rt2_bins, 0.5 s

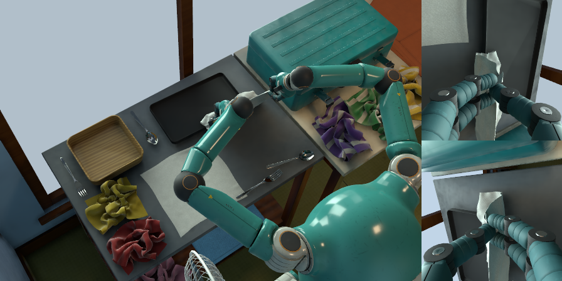R 629 -129 939, 50 0 -86, -86 1 -50, 0, tips 0 -4 145, 12 4 147, -12 4 147. L 632 104 941, 51 -1 -86, 86 -2 51, 0, tips 0 6 145, 12 -2 147, -12 -2 147. Base. Camera -211 707 2466, 43 -29 -85, -53 -85 2

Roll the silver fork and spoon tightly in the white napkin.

0 87 129 88 129 152 128 255 128 128 128 128 128 128 128 128 128 88 128 88 128 152 128 255 128 128 128 128 128 128 128 128 128 128 128 128
